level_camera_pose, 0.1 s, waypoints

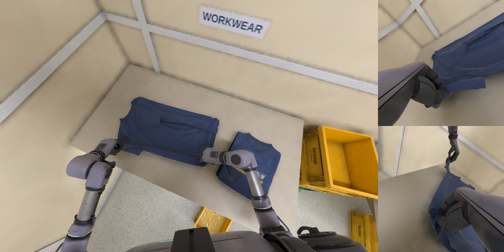R 93 746 73, -12 99 -5, -95 -10 30, 0, tips 16 47 120, 22 61 125, 5 60 126, -11 55 122, -30 55 109. L -378 683 129, -1 100 -1, 1 -1 -100, 0, tips 16 -48 120, 22 -61 126, 5 -59 125, -11 -53 122, -30 -54 109. Base. Camera 802, 0 93 36, 100 0 0
R523686268488599495405490530000t500500500i500500500m500500500r500500500l500500500 L406671282499600499501499400000t500500500i500500500m500500500r500500500l500500500 B500500500

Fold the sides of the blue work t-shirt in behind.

R524686270487599494405490530000t505530481i498475489m500487494r500501499l500501500 L408668288500600498501498400000t505470481i498526489m500512495r500501500
